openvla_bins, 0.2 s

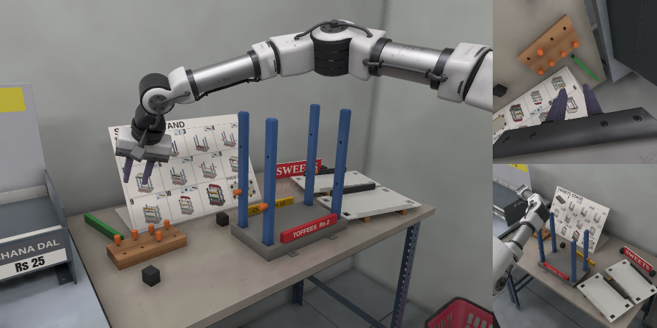R -257 31 792, -36 76 54, -90 -14 -40, 30. Base. Camera 457, 1 -95 -31

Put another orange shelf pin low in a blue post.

123 155 131 148 126 108 70 128 128 128
